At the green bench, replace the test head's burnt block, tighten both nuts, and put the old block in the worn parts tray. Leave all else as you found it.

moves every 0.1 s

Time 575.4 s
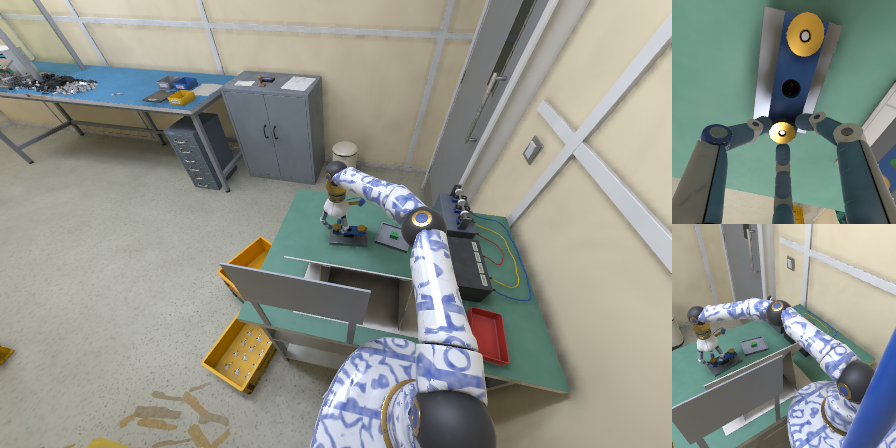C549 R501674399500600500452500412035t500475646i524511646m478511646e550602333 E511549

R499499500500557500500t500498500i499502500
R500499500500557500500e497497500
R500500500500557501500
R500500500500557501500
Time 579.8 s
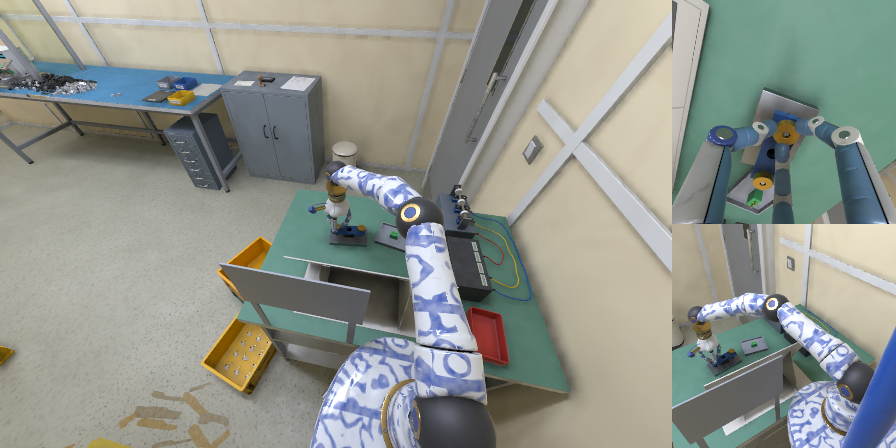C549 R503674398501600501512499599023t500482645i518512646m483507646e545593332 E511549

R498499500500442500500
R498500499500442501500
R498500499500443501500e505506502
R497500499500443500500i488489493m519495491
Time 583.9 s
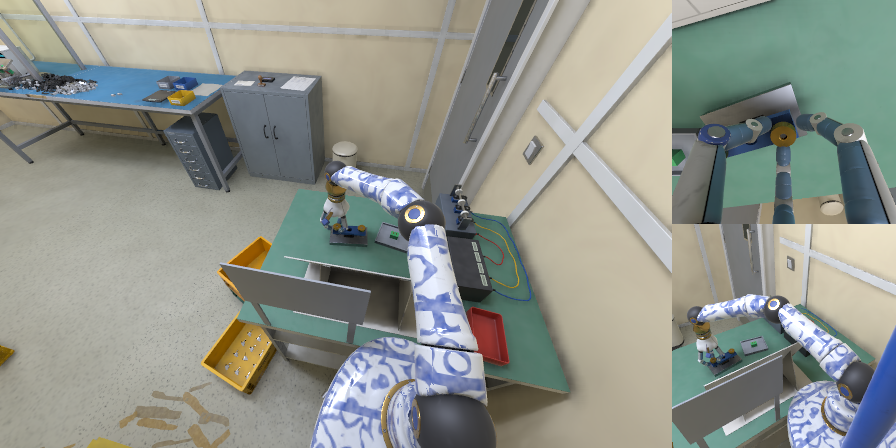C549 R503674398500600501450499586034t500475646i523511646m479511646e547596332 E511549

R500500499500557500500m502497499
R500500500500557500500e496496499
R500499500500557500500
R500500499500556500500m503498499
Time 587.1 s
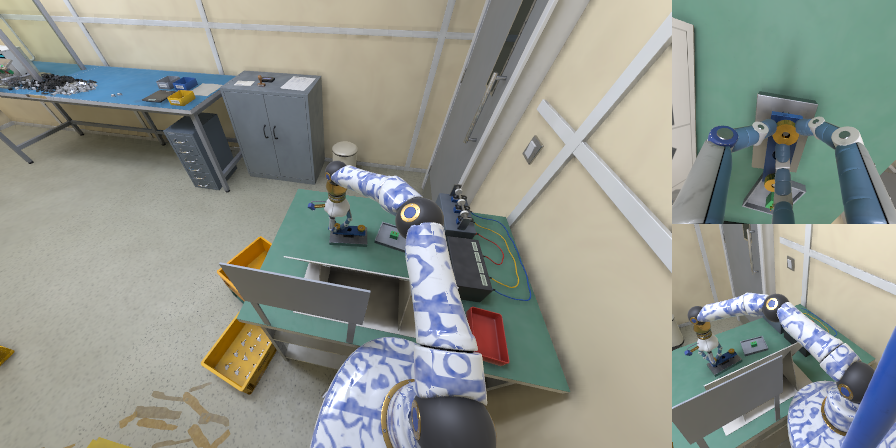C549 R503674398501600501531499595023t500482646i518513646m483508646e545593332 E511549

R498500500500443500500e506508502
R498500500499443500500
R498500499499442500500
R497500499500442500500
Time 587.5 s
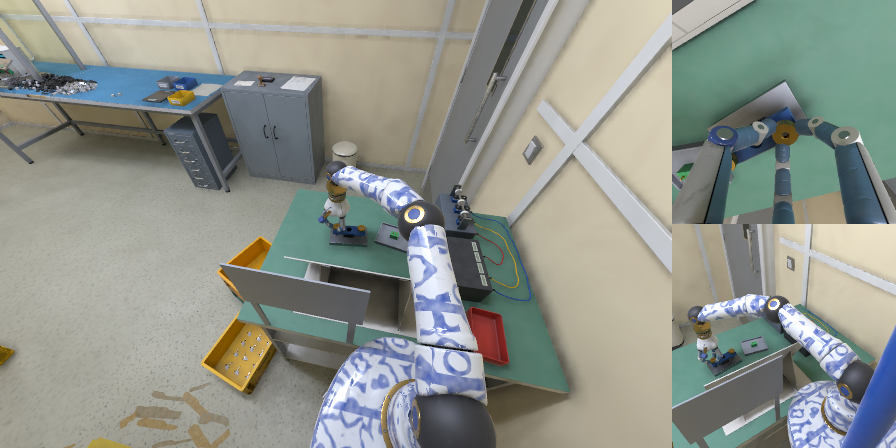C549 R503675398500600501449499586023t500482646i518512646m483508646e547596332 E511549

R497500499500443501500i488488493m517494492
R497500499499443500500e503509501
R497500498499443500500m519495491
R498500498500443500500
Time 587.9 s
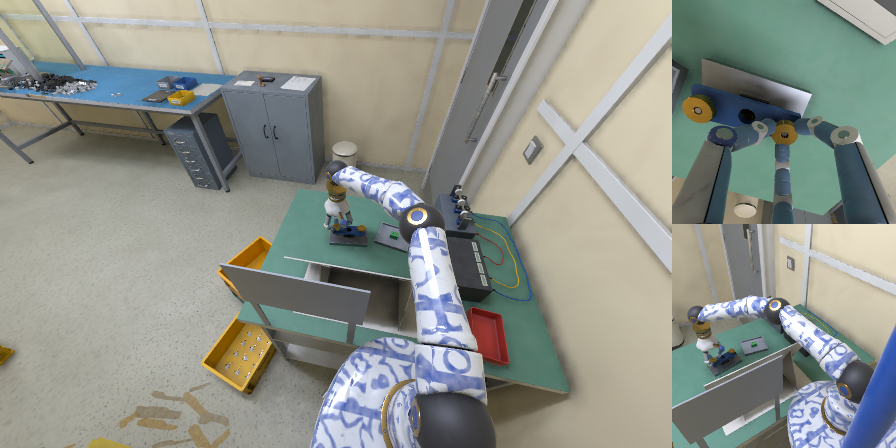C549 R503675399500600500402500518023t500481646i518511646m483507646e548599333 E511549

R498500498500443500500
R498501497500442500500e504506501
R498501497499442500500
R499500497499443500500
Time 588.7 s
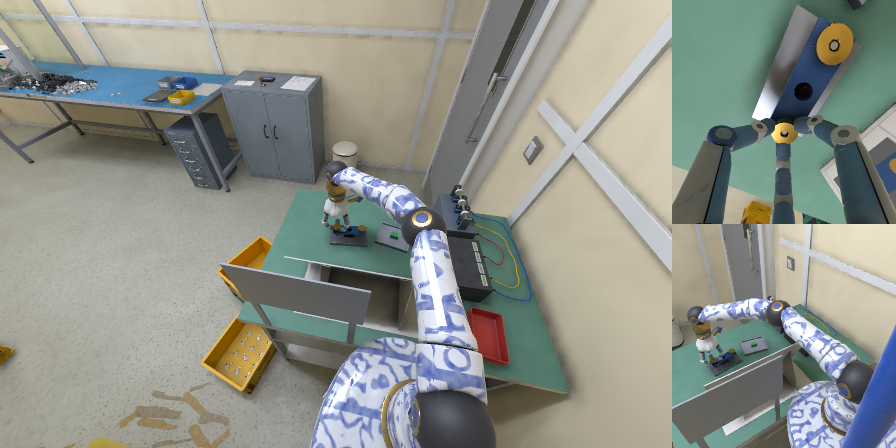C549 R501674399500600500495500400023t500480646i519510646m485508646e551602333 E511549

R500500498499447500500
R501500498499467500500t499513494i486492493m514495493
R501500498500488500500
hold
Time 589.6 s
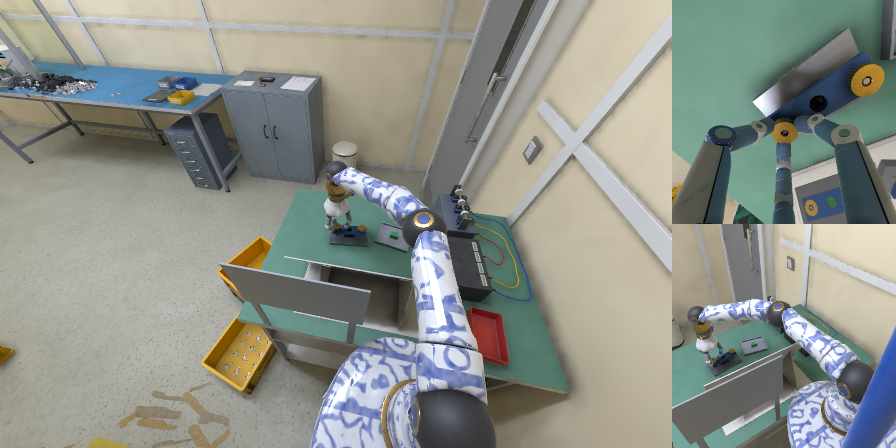C549 R501674398499600500531500405025t500479647i521510646m484508646e551604334 E511549

R501500499499530500500t500499500i501501500m499501500
R501500500500543499500t500499500i502502500m498501500e499498499
R500500500500552499500t500497499i503502500m496502500
R500500500500556500500t500497499i502501500
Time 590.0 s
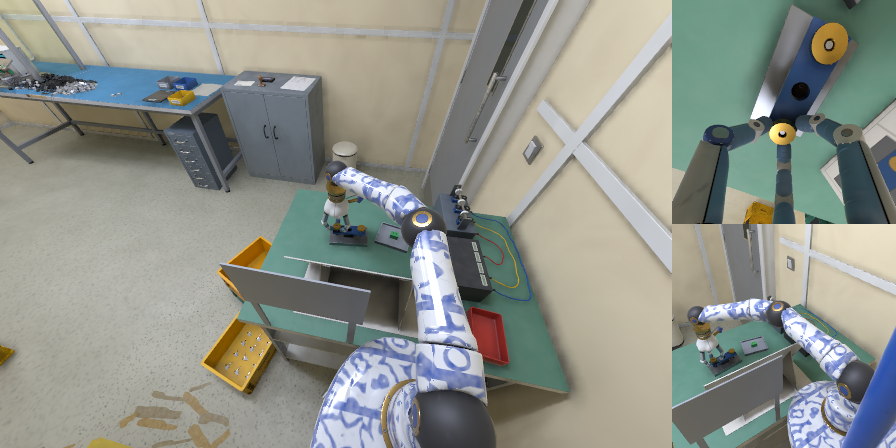C549 R501675399500600500473500404031t500476647i522512646m482510646e550602334 E511549

R500500500500557500500i500500499m498501499e499497499
R500500499500557500500i500501500m497502500
R500500500500557500500m497502500
R500499500500557500500m497502501
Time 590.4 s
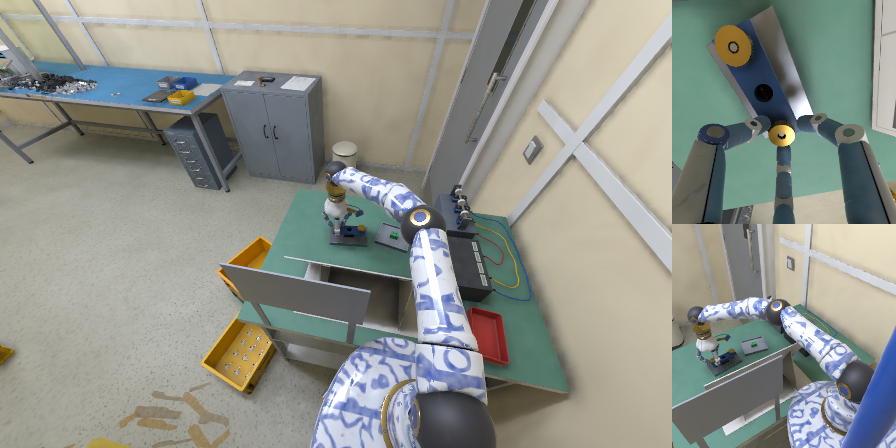C549 R502675399500600500410500457035t500474646i523512646m479512646e549600333 E511549

R500499500500557500500e498496499
R500499500500557500500
R500500500500557500500
R500500500500557501500e499496499
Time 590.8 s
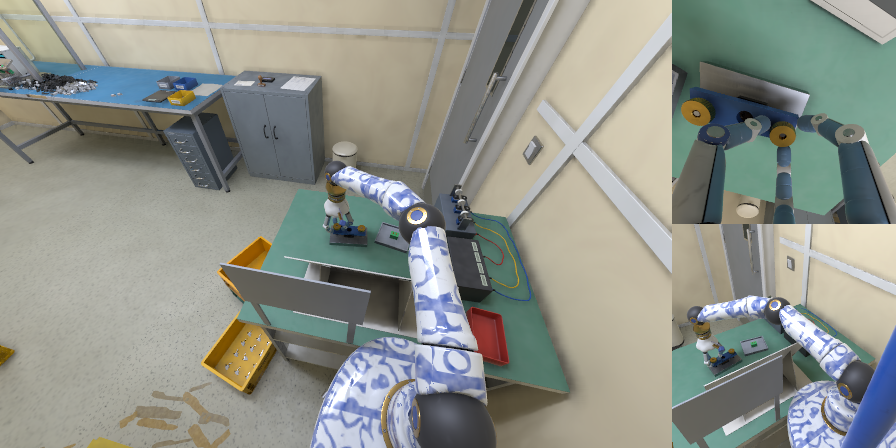C549 R502675399500600501408500540037t500474646i523513646m477513647e548598333 E511549

R500500499500556501500
R501499500500557500500
R500499500500557500500e497495499
R500500500500557500500
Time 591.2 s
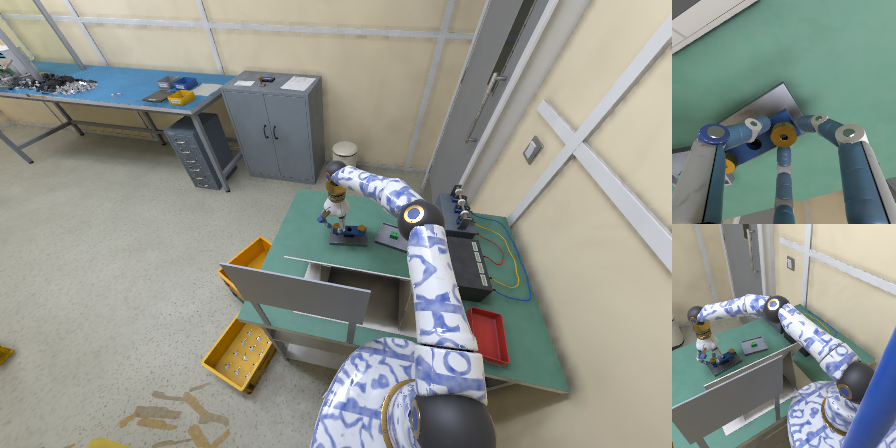C549 R503674398500600501469499595037t500474646i523513646m477513647e547596332 E511549

R501500500500557500500
R500499500500557500500
R500499499500557500500e496495499
R500500500500557500500
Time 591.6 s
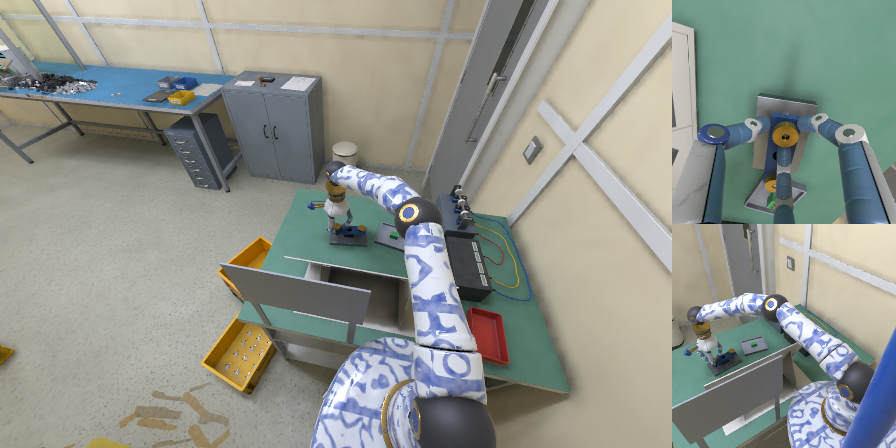C549 R502675397501600500551499586037t500474646i523513646m477513647e545593332 E511549

R500500500500557500500
R499499500501556500500
R500499499500557500500e497495498
R501500500500557500500
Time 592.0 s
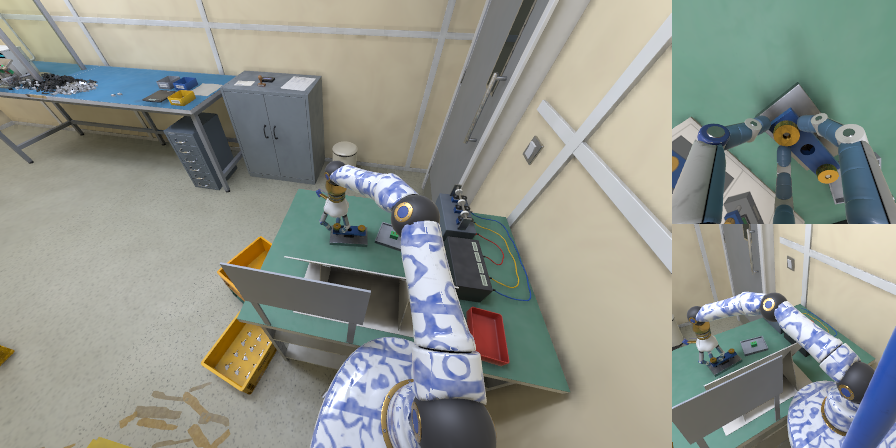C549 R501674397501600500598499518037t500474646i523513646m477513647e542591331 E511549

R501501500500555500500
R499500500500545500500
R500499500500532500500
R500499500501520500500
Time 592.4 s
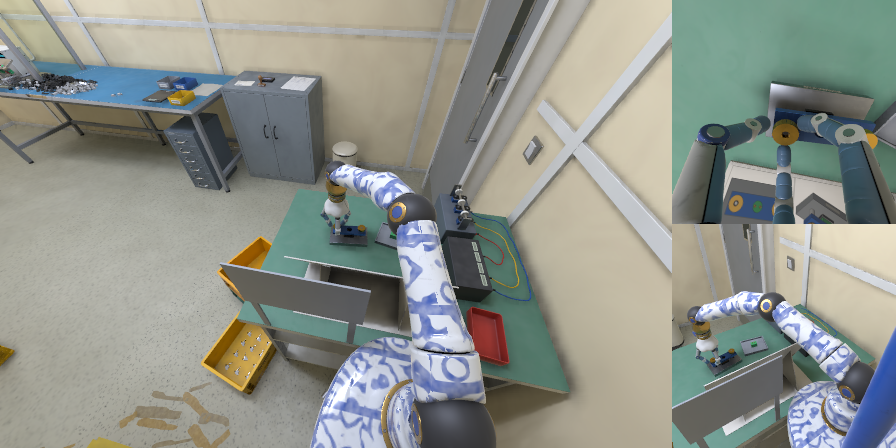C549 R501675398500600499588499453037t500474646i523513646m477513647e540589330 E511549

R500500499500511500500
R500500499
R500500500500501500500
hold
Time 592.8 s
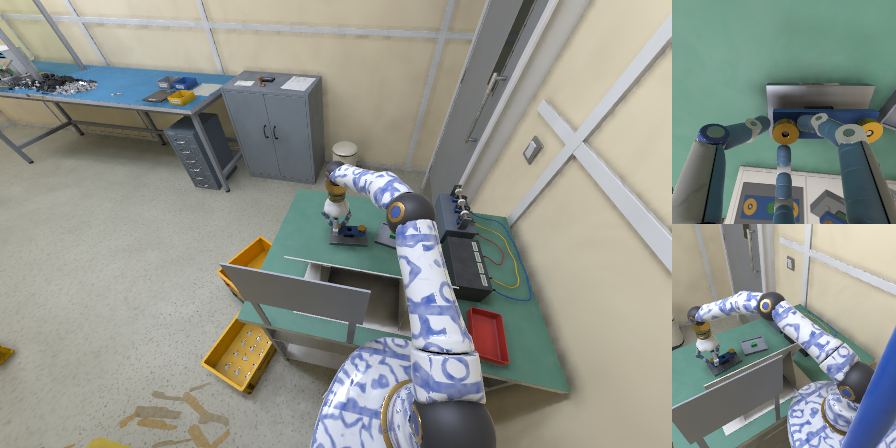C549 R501675398500600499583499444037t500474646i523513646m477513647e539588330 E511549

hold
R500499500500499500500t500504501i497499501m504497500
R500499500500497500500
R500499500500495500500t500504500i496498500m505497500
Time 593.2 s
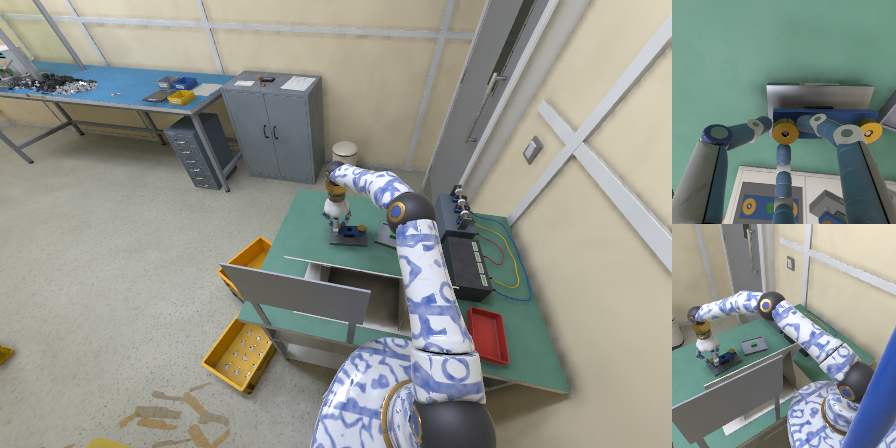C549 R501674398500600499584499446032t500476647i522512647m480511647e539588330 E511549

R500500500500493500500t500506500i495497500m505498500
R500500500500488500500t500506500i499499500m505498500e504503501
R500500500500481500500t500505500m505497500
R500500499500471500500t500503499i495497498m503498499
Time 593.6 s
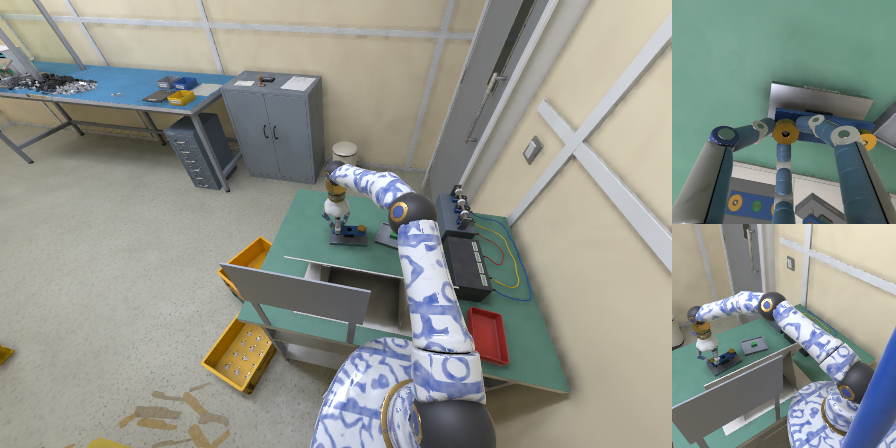C549 R501674398500600499592499462026t500481648i521512648m483509647e540589330 E511549

R500500500500461500500t500508496i488493495m509495495
R500500500500452500500t500512494i482489491m515492491e507506502
R500500500500446500500t500513493i481488490m518491490
R500500500500444500500m518492490
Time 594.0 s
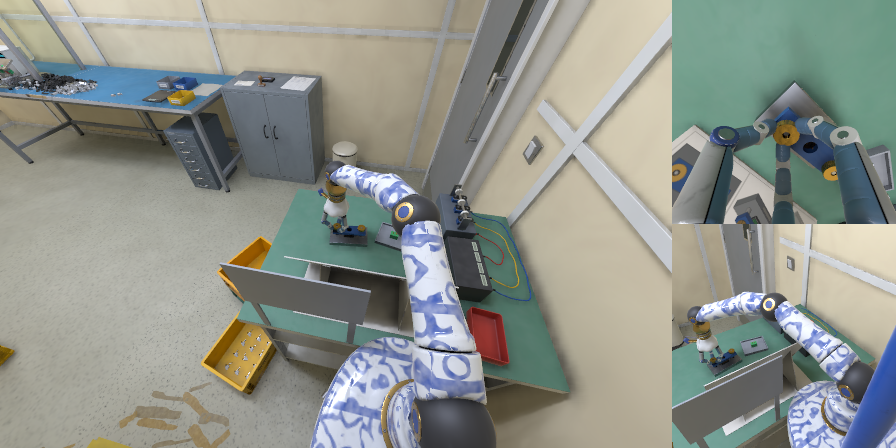C549 R502675397501600500596499529023t500482646i518512647m483508647e543591331 E511549

R500499500500443500500
R499499500500443500500i483488491m518493491e507507502
R499500500500443500500
R499500500500443501500
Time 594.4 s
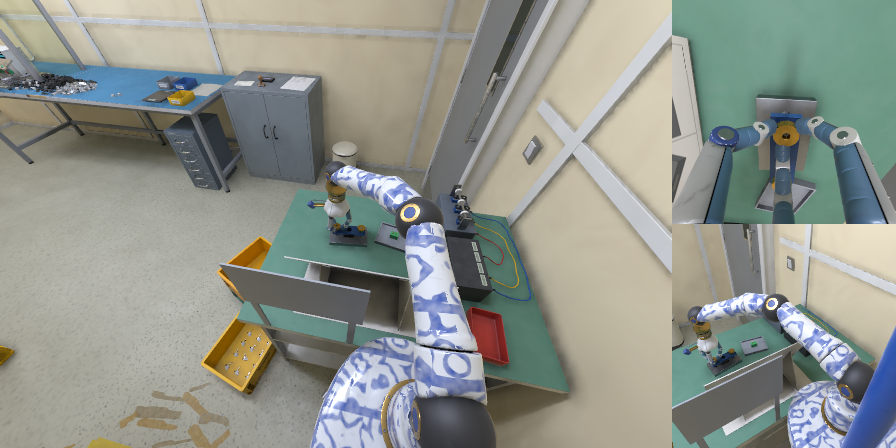C549 R502675397501600501542499591023t500482646i518512647m483508647e545593332 E511549

R498499500499443501500
R498500500499442500500t500512495i484488491m519494490e503509502
R497500499500442500500
R497500499500443500500
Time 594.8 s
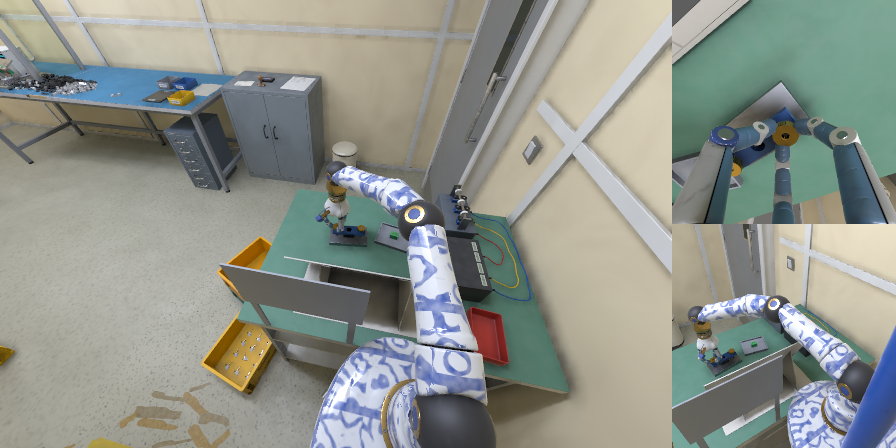C549 R503675398500600501459499591023t500482646i517512647m482508647e547596332 E511549

R497500499500443500500e503506501
R497500499500443500500i485488491m521495490
R497500499499443500500
R497500498499443500500e502509502
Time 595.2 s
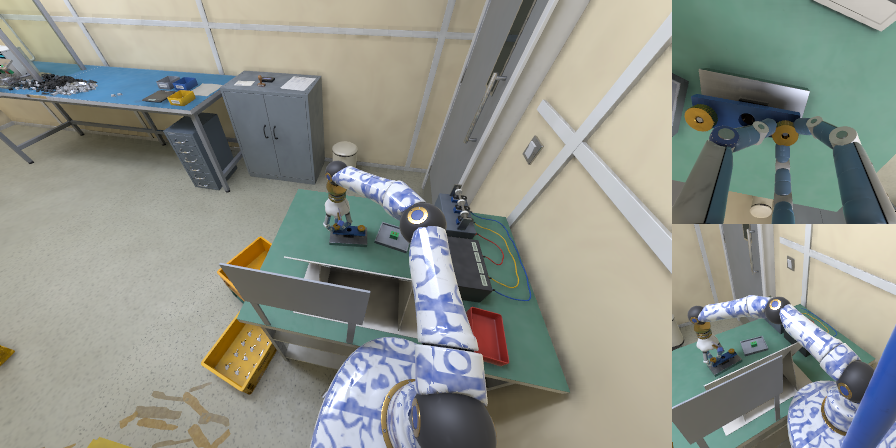C549 R503675399500600501404500529023t500482647i518511647m483508646e548598333 E511549

R498500497499442500500
R498500497500442500500
R498500497500443500500
R498500497499443500500e503507500
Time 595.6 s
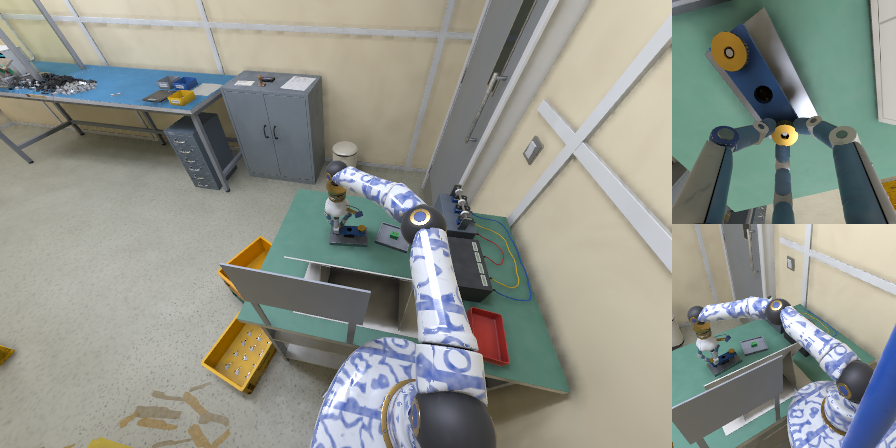C549 R502675399500600501415500447023t500481647i518510646m483508646e550600333 E511549

R498500496499443500500i485490492m521496490
R498500496499442500500
R499500496500442500500
R499500497500443500500t499514493i484492492e504507501
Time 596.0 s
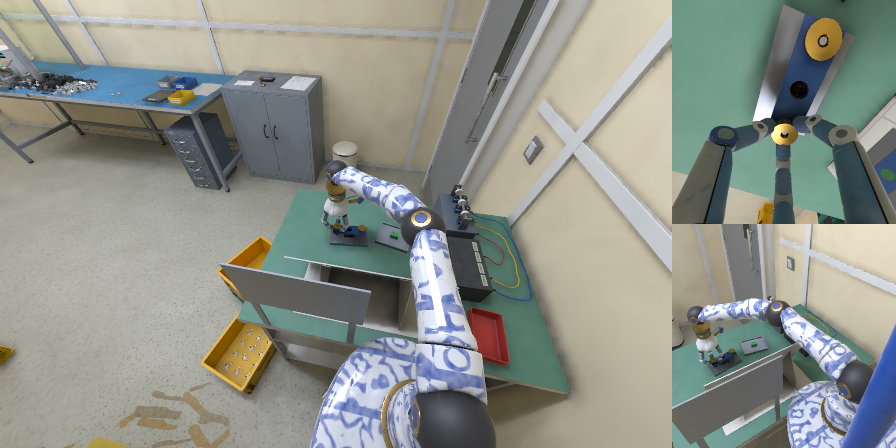C549 R501674399500600500484500401023t500481647i519509647m484508646e551602333 E511549

R500500497499447500500
R500500498499466500500i482493491m518495491
hold
R501500498500498500500i480493491m517494491
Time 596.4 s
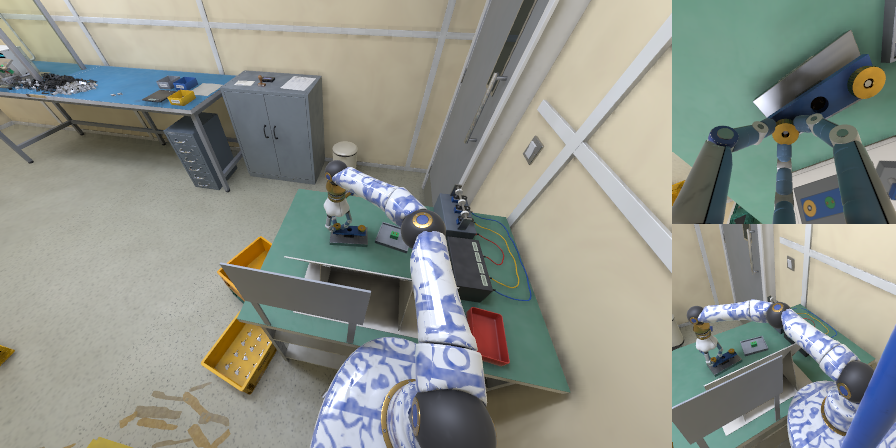C549 R501674399500600499535499406023t500481646i520509647m485509646e551604334 E511549

hold
hold
R501500498500504500500t500510496i485495494m513495494
R501500498500508500500t500503498i495498498m505498498
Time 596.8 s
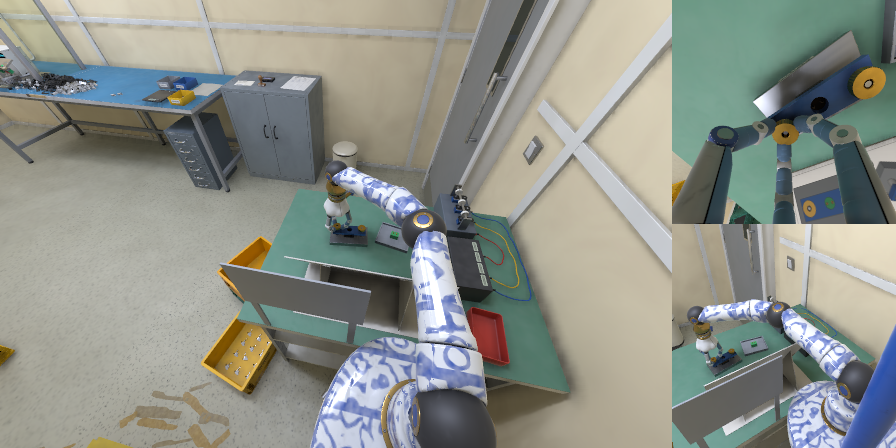C549 R501674398500600500534500406023t500481646i520509647m485509646e551604333 E511549

R501499498499518500500t500499500i501500500m499500500
R501499499499530500500t500499500i501501500m499501500
R500500499500543500500t500499500i501502500m499502500
R500500499500553500500t500499500i501502500m498501500e499497500
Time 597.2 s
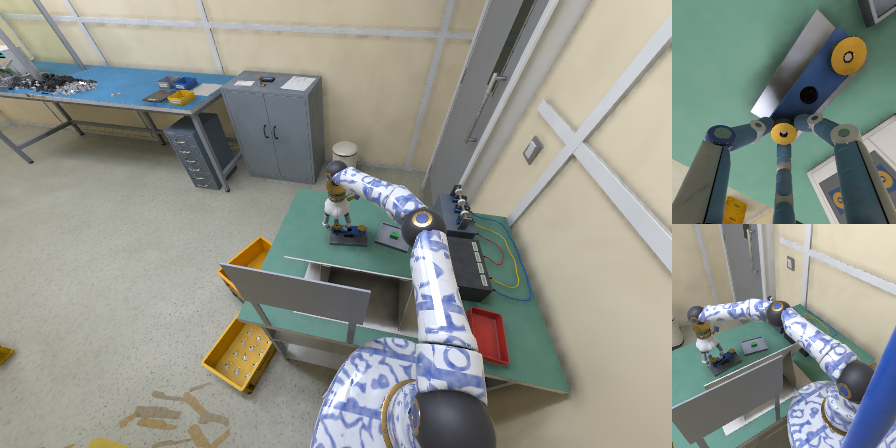C549 R501674399499600500493500400028t500478647i521510647m484510646e551602333 E511549

R500500499499556500500t500496499i504503500m494503500
R500500499500557500500t500496499i502503500m494503500
R500500499500557500500t500496499e500496499
R500499500500557500500t500499500
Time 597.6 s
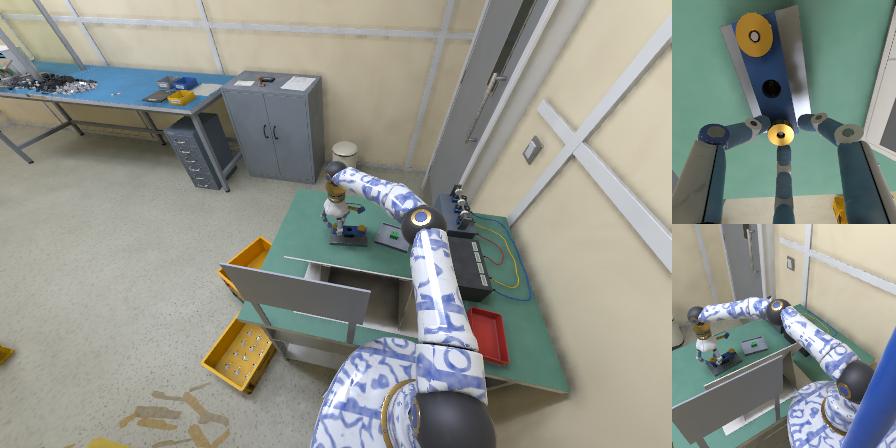C549 R502674399499600500421499439037t500473646i524513647m478513646e550601333 E511549

R501500501500557500500
R500499500500557500500e497496500
R500499499500557500500
R500499500500556500500
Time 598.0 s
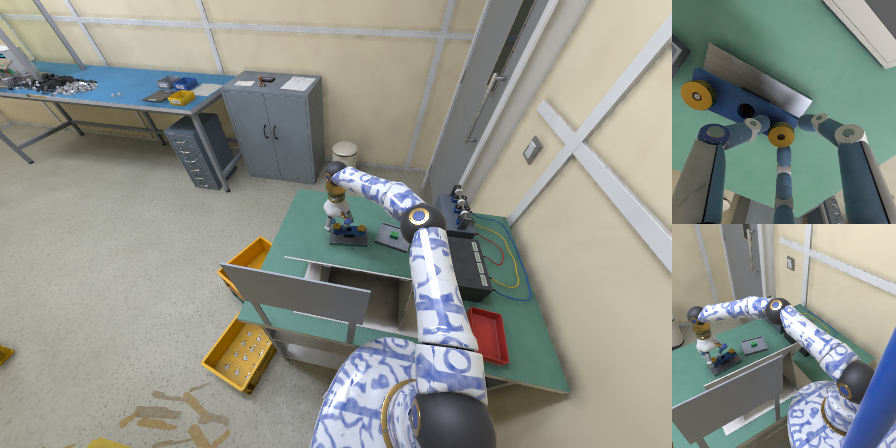C549 R502674398500600501402500520038t500473647i524513647m477513646e549599333 E511549

R500500500500556500500e497496499
R500500500500557501500
R500500500500557501500
R500499500500557500500
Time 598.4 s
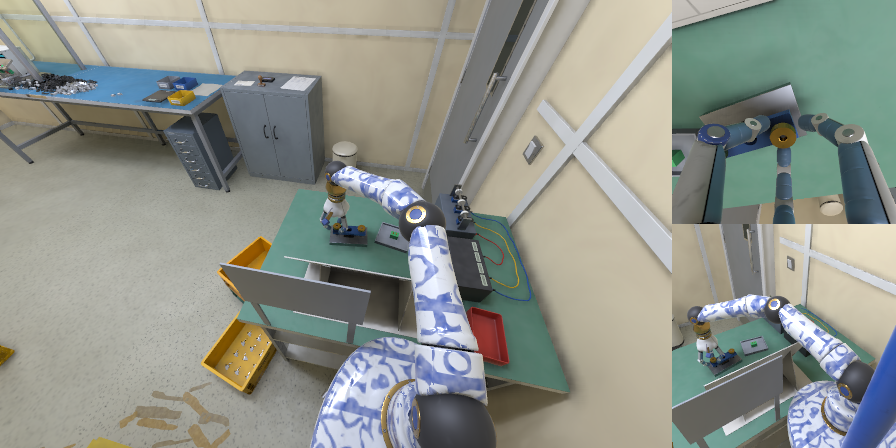C549 R502675398500600501450499586038t500473647i524513647m477513646e547596332 E511549

R500499500500557500500e497496499
R501500500500556500500
R501500500500556500500
R500499500500557500500
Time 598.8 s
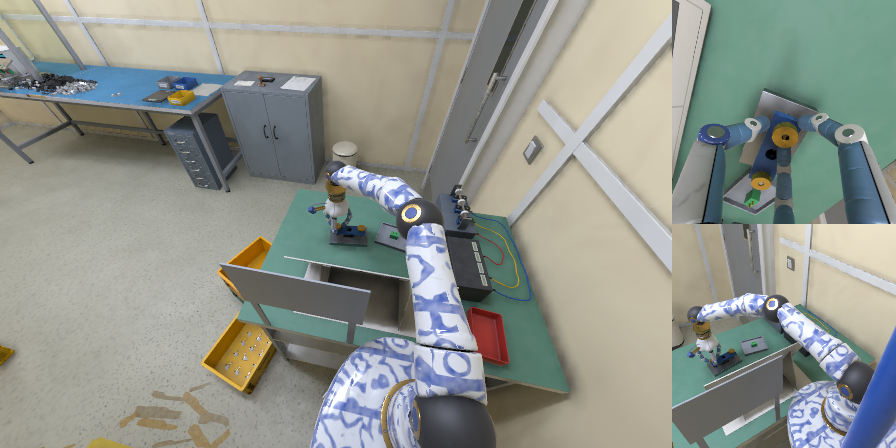C549 R502674398501600501531499595038t500473647i524513647m477513646e545594332 E511549

R500500499500557500500e496495499
R501500500500557500500
R500500500500557500500
R499499500500556500500e495494497
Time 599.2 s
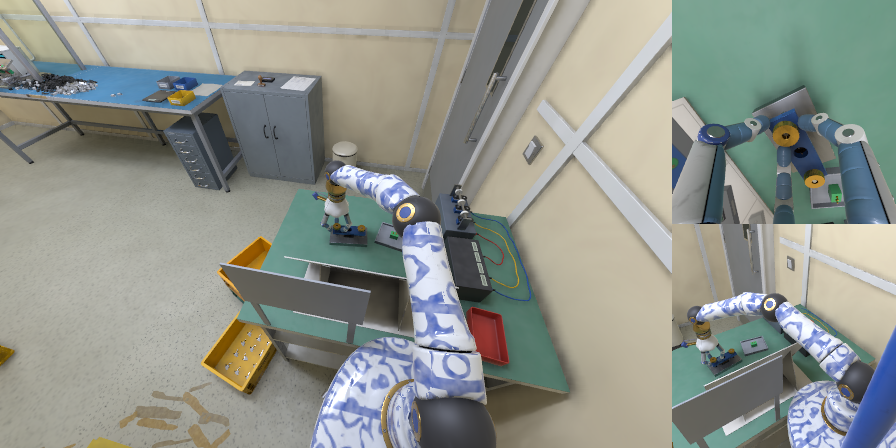C549 R502675397501600500592499539038t500473647i524513647m477513646e543591331 E511549

R500499500501556500500
R501499500501555500500
R500500499500545500500e496496499
R500500500500533500500
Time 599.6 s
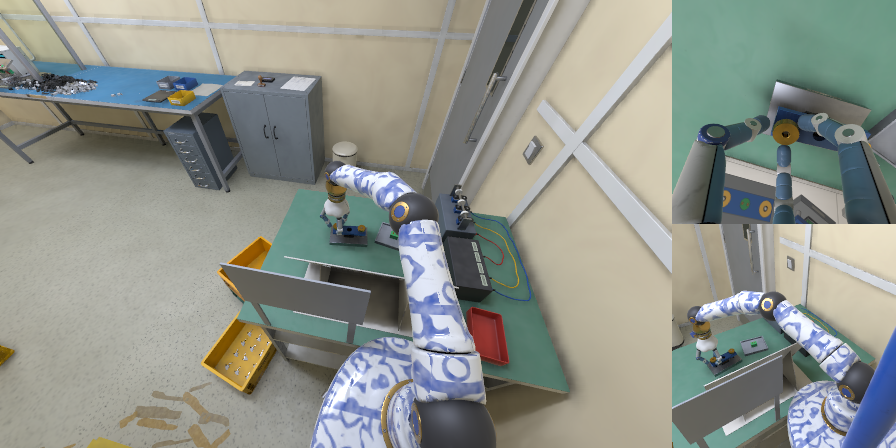C549 R501675398501600500593499463038t500473647i524513647m477513646e541589330 E511549

R500500500500520500500
R500499500500510500500
R500499500500504500500
R500500500
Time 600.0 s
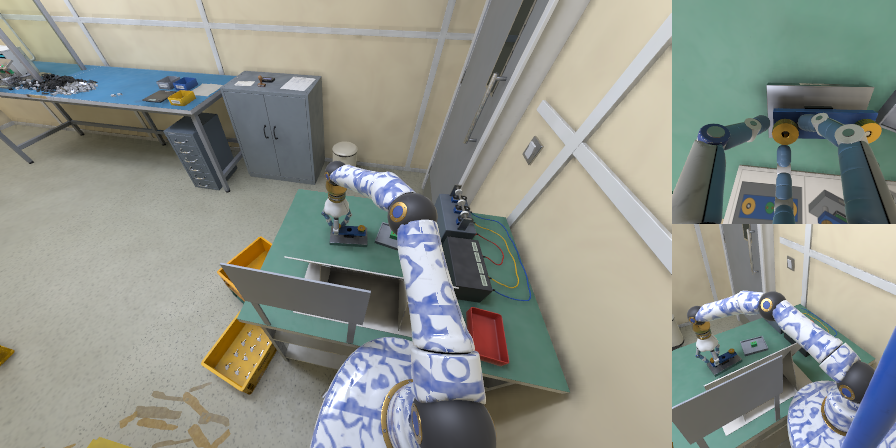C549 R501675398500600500584499445038t500473647i524513647m477513646e540589330 E511549

R500500500500500500500
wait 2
R500500499500499500500t500503500i496498499m502499500
R500499499500498500500t500505500i495497499m504498500
R500499499500496500500t500505500i495497500
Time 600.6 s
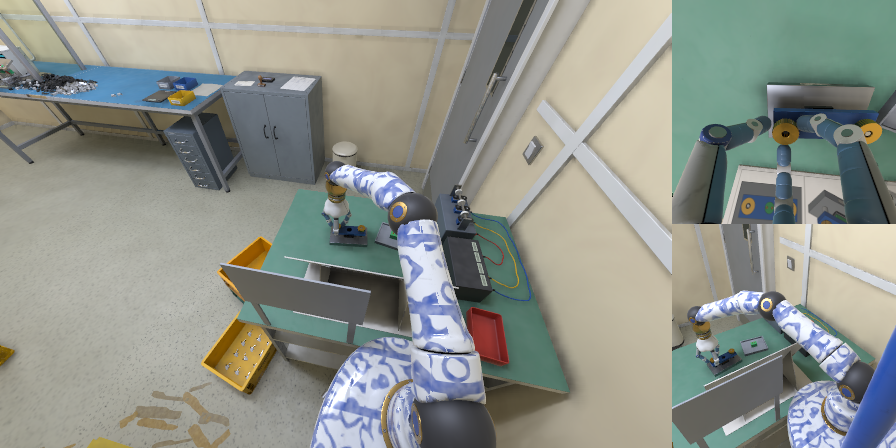C549 R501675398500600500584499446033t500476647i521512647m479512646e540589330 E511549

R500499500500493500500t500505500i498499500m504498500
R500500500500487500500t500505500i500501500m504498500
R500500500500480500500t500501500m504498500
R500500499500471500500t500499500m504497500
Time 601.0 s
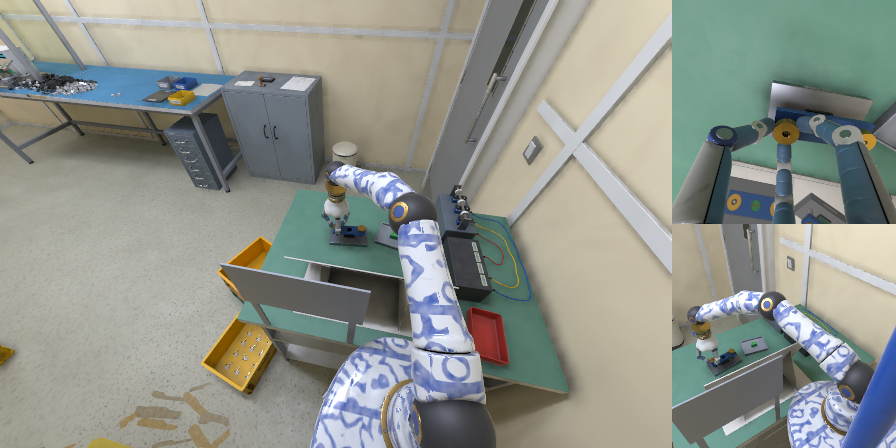C549 R501675398501600500593499463027t500480647i521513647m483510647e541589330 E511549

R500500499500462500500m504497500e507506502
R500500500500452500500t500505498i495496498m504498498
R500500501500445500500t500510497i488492495m509495495
R500500501500441500500t500514494i482489491m516493490
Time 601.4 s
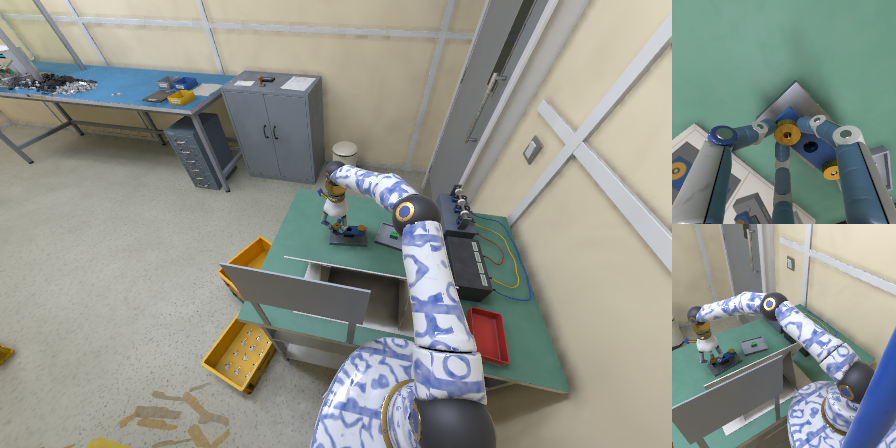C549 R502674397501600500595499530024t500482646i520513647m483507647e543591331 E511549

R500500501500441500500i483488491m517493490e507507502
R499500500500441500500m518494491
R499499500500441500500i486487492m519496491
R498499501500441500500m518497492e504508502
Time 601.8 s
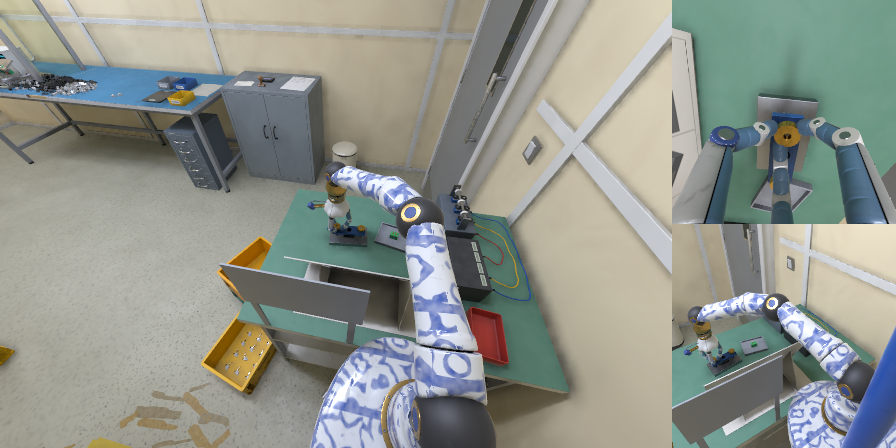C549 R502675397501600501537499593022t500483645i518514646m483505646e545593332 E511549

R498499501500441501500i487486492m519498491
R497499500499441501500
R497499500500441500500
R496499499500440500500e503508502
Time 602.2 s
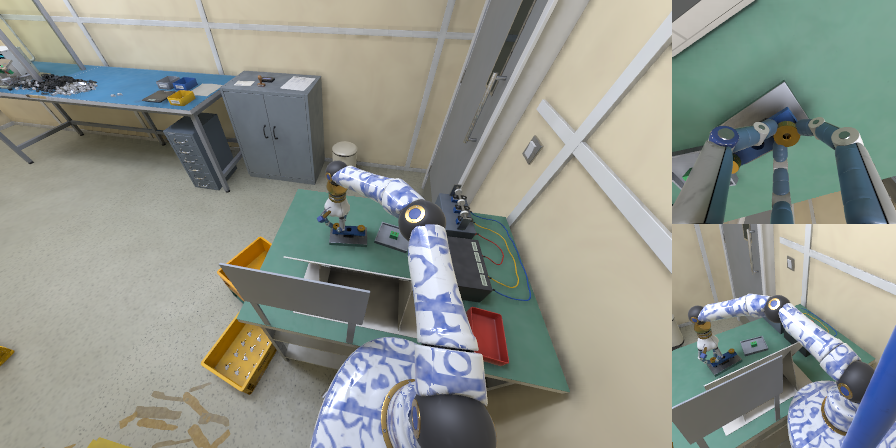C549 R503674398500600501453499588022t500483646i518513646m482505646e547596332 E511549

R496499498500440500500m520499491e505509502
R496499498500441501500
R496500497499441500500
R495500497499440500500i488486493m521500492
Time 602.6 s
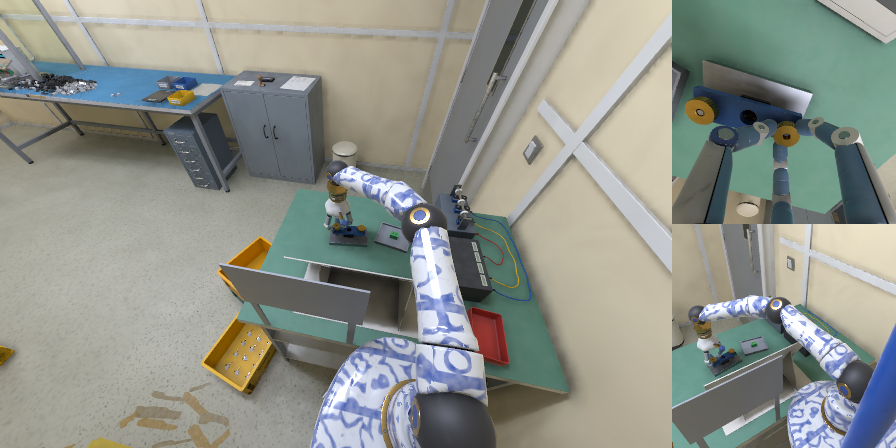C549 R503674399500600501402500519023t500483646i517513646m482505646e549599333 E511549

R495499497500440500500e502506501
R496499496500441500500e504507501
R497500495499441500500t499513494i488490493m521500491
R498500496499441500500
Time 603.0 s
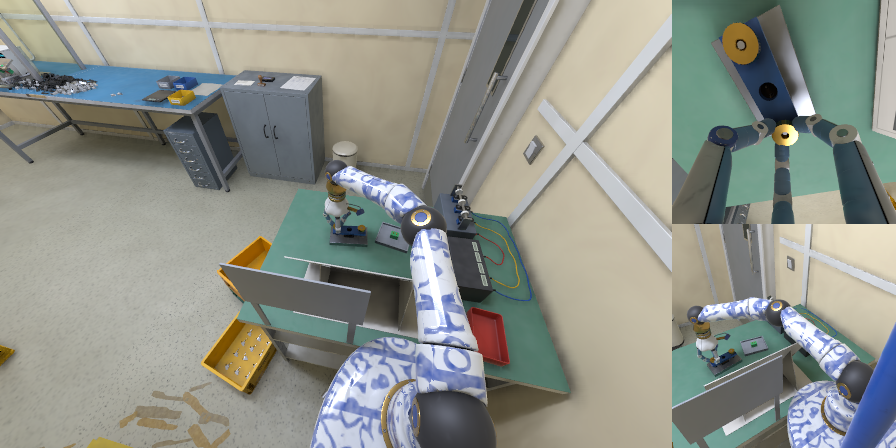C549 R502674399500600500423500436023t500481646i519508646m483507646e550601333 E511549

R499500496499440500500t499513494i486494493m520497491
R499500496500440500500e504505501
R499500496500443500500t499513494i484496493m518496491e503506502
R500500496499454500500e502505501
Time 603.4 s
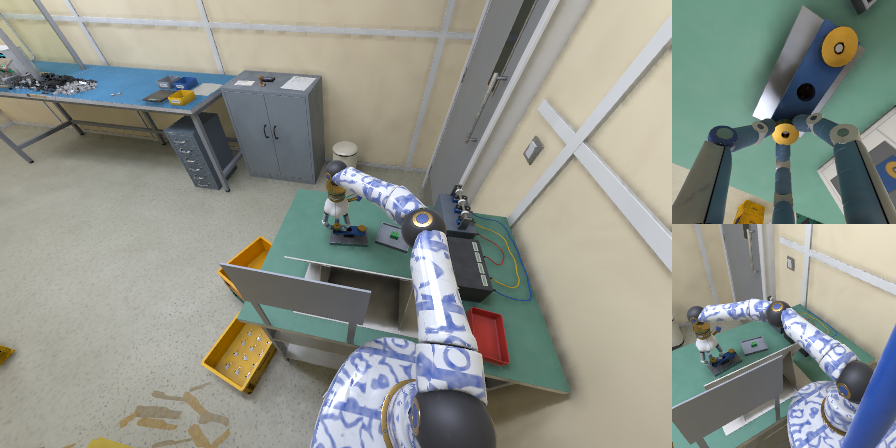C549 R501674399500600500499500400023t500481646i521508646m485507646e551603333 E511549

R500500497499467500500e502502499
R501499497500479500500t499514494i483496493m516495492
R501497497500489500500
hold
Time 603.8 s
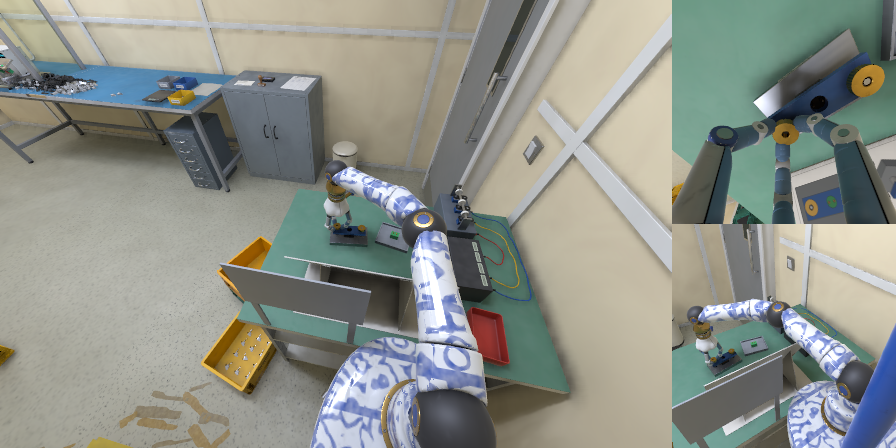C549 R501674398500600500534500406023t500481646i520509646m484507646e551604333 E511549

R501496498500499500500
Ri482496492m517494491
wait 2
R501499498
R501501497
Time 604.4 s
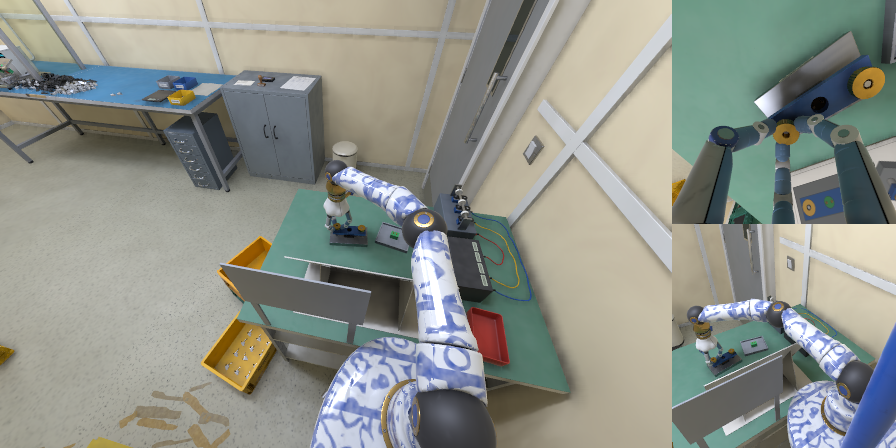C549 R501674398500600500536500407023t500482646i520510646m484507646e551604333 E511549

hold
R501500498t499513494i482497493m517493491
hold
Rt499513494m516494492
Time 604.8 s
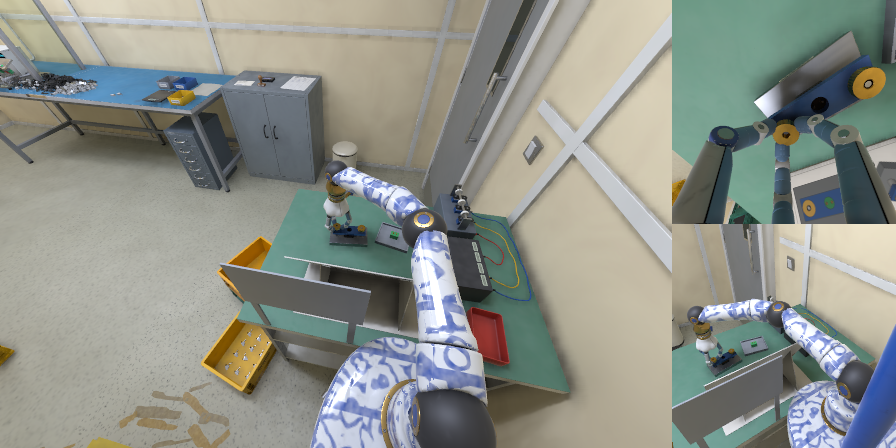C549 R501674398500600500536500407023t500482646i520510646m484507646e551604333 E511549

Rt500510496i487496495m512495494
R501500498499504499500t500503498i495499498m504498498
R501500498499509500500t500499500i501500500m500501500
R501500498500518500500t500499500i501501500m499501500
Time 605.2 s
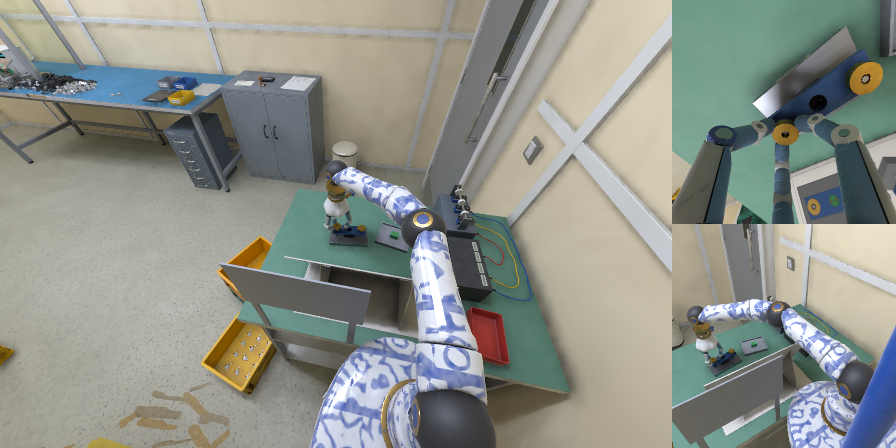C549 R501674398500600500527500404026t500480647i521510647m483507646e551603334 E511549

R501500498500529500500t500499500i501502500m499501500e502500500
R501500499499543500500t500499500i502502500m498501500
R501500500499553500500t500496499i504503500m494504500
R500499500500556500500t500495499i503502500m495505500
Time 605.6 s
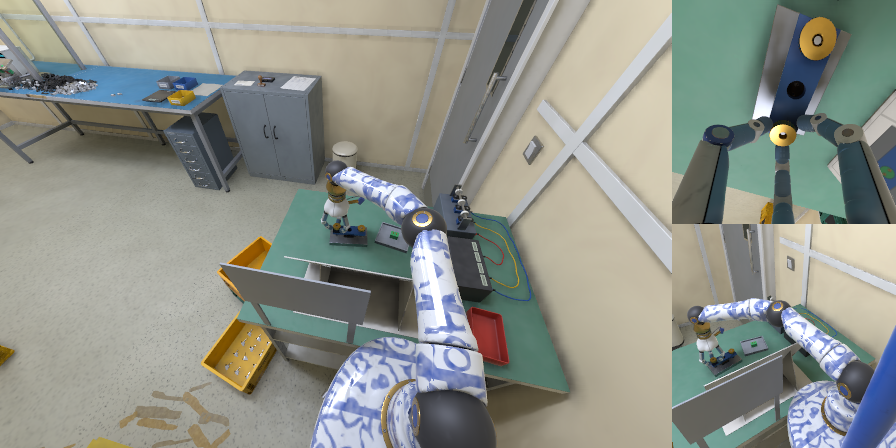C549 R501674399499600499462499407034t500476647i524513647m479510646e551602333 E511549

R499499499500557500500i500501500m496504500e499496499
R500500499500557500500t500498500
R500500500500557500500
R500499500500557500500t500501500m500501500e497496500
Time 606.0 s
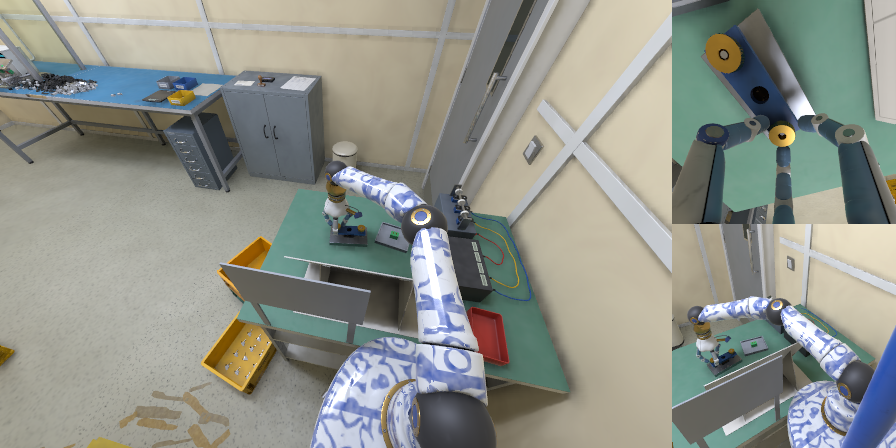C549 R502674399499600500405499467038t500473646i523513647m476513647e550600333 E511549

R500500500499557500500
R500500500500557500500
R500499500500557500500e498496499
R500499500500557500500
